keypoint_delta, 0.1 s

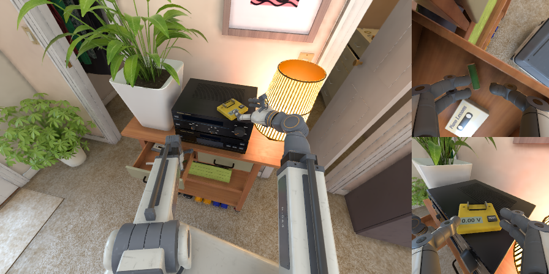R 159 457 562, -46 34 82, 84 -13 53, 69, tips 0 -44 145, 12 43 146, -12 42 146. L -143 862 544, 4 99 14, 20 13 -97, 27, tips 0 23 129, 12 -22 130, -12 -21 130. Camera 882, 0 75 66, 100 0 0

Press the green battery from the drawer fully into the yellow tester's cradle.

R500500500496501498504500503t500500500i500500500m500500500 L492503503520499502515497510t500500500i500500500m500501500
